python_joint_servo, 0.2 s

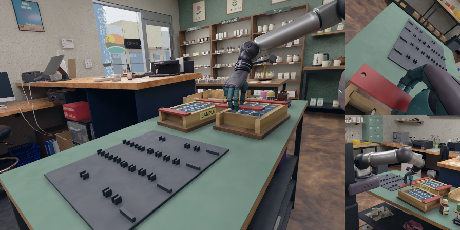R joints 77 75 72 101 -39 57 -80, 447 -103 114, 0 0 -100, 13 99 0, 35, tips 15 22 124, 24 71 125, 6 71 125, -9 41 58, -20 38 56. Torso joints 758. Base. Camera 178 621 291, 62 -74 -26, -78 -63 -8
arm.servo_j([1.341, 1.315, 1.257, 1.771, -0.688, 1.001, -1.405])
arm.gripper.move(0.035)
arm.move_thumb(0.015, 0.022, 0.124)
arm.move_index(0.024, 0.071, 0.125)
arm.move_middle(0.006, 0.071, 0.125)
arm.move_ring(-0.009, 0.041, 0.058)
arm.move_little(-0.020, 0.038, 0.056)
torso.move(0.758)
base.move(0.000, 0.000, 0.000)

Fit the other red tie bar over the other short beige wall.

arm.servo_j([1.355, 1.335, 1.254, 1.786, -0.696, 0.976, -1.422])
arm.gripper.move(0.020)
arm.move_thumb(0.016, 0.042, 0.119)
arm.move_index(0.023, 0.060, 0.123)
arm.move_middle(0.006, 0.061, 0.122)
arm.move_ring(-0.010, 0.040, 0.058)
